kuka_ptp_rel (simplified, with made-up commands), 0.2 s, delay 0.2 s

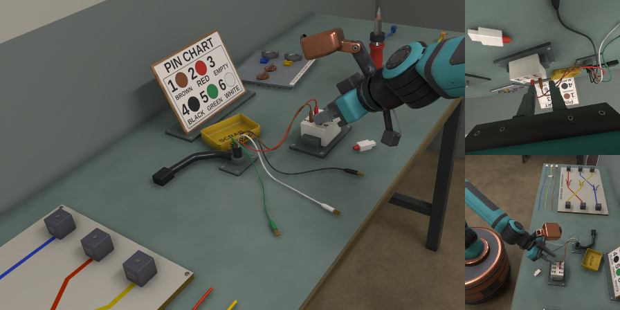R joints 29 -4 122 57 16 -67, 686 -292 83, 79 -17 -59, 20 98 -2, 26. Camera 318 500 589, 50 -66 -56, -83 -55 -10

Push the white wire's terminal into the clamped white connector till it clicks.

PTP_REL {A1 -1.25, A2 -0.43, A3 -2.36, A4 -11.38, A5 8.82, A6 10.97}
